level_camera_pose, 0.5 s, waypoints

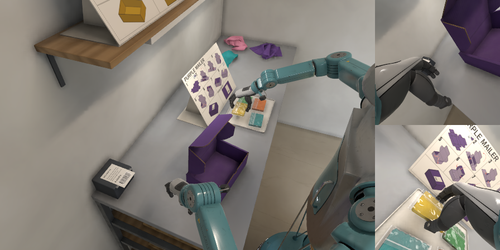R 257 822 1001, -2 100 0, -91 -2 42, 63, tips 15 7 124, 21 84 125, 4 85 125. L -33 734 416, -3 100 3, 64 4 -77, 70, tips 15 -5 124, 21 -89 125, 4 -89 125. Base. Camera 1667, -1 68 73, 100 2 0
R564706500498600500409498542063t500500500i500500500m500500500 L492684354497600503564504423070t500500500i500500500m500500500 B500500500

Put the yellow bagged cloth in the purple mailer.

R568695475499600500408499540059t500503500i500499500m500498500 Li500501500
